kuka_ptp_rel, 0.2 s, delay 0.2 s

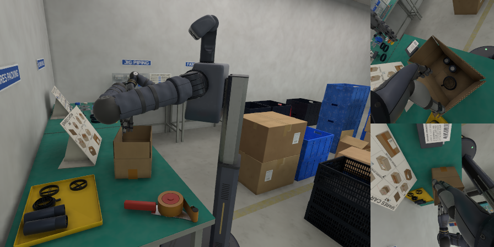R joints 54 21 -18 70 84 -104 145, 621 -113 359, 20 97 -10, -41 -1 -91, 30, tips 56 104 74, 27 144 97, 4 153 102, -18 145 98, -40 121 88. L joints 71 51 -77 120 83 -73 -8, 416 138 250, -9 25 -96, -25 93 26, 95, tips 16 8 124, 21 -102 125, 4 -102 125, -13 -102 122, -28 -101 104. Torso joints 815. Base. Camera -144 1045 625, 25 -92 -30, -96 -28 5

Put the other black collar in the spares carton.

R: PTP_REL {A1 -0.03, A2 0.10, A3 0.08, A4 -0.13, A5 0.08, A6 -0.05, A7 -0.18}
R: GRIP(29.0)
L: PTP_REL {A1 -2.41, A2 4.30, A3 1.76, A4 -5.71, A5 1.31, A6 4.01, A7 -1.14}
